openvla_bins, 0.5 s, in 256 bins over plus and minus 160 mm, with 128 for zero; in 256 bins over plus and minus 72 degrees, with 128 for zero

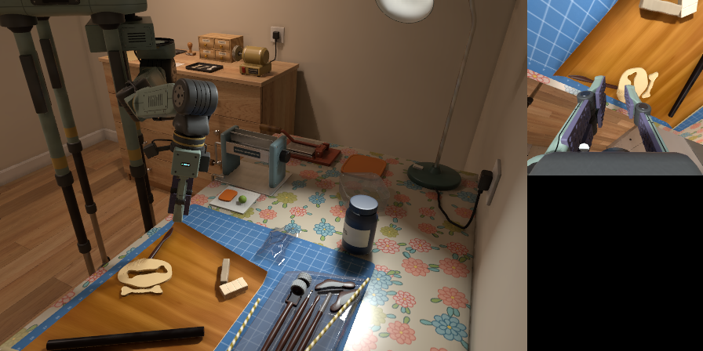R -183 75 802, -20 92 32, 16 36 -92, 26. Camera 582, 1 -87 -49

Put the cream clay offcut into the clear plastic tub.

101 173 121 126 161 127 55
